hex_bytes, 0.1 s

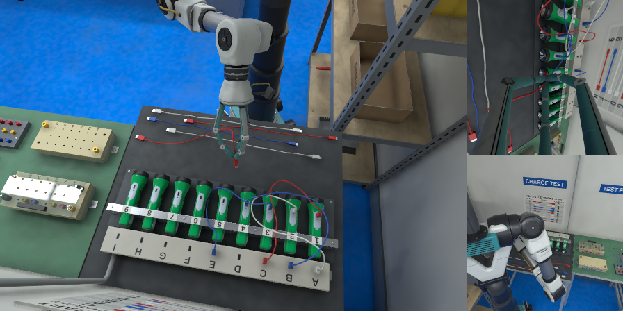R 4 662 311, -1 79 -61, -57 -50 -65, 1, tips 0 -6 199, 7 3 199, -6 4 200. Base. Camera 1594, 0 91 42, 100 0 0

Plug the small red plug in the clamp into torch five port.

8088788138817D2738FFF80080C7F47F48017F380C7F47F3800800800
